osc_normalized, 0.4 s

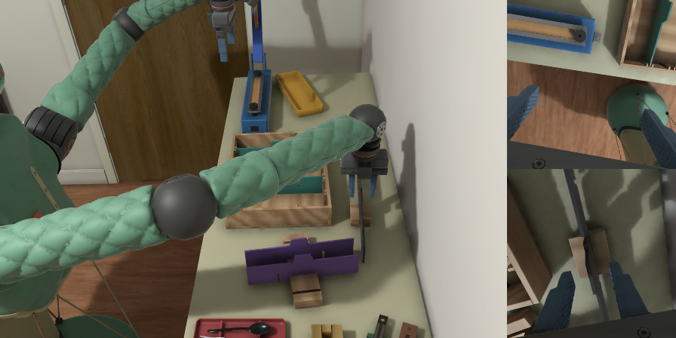R 930 184 93, -1 0 -100, 100 3 -1, 38. L 542 550 320, 0 0 -100, 0 -100 0, 110. Camera 863 -846 977, -16 77 -61, 99 14 -8

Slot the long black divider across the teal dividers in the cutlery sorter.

[-0.003, -0.002, -0.123, 0.001, -0.005, -0.006, 0.56, 0.000, 0.000, 0.000, 0.000, 0.000, 0.000, -1.00]
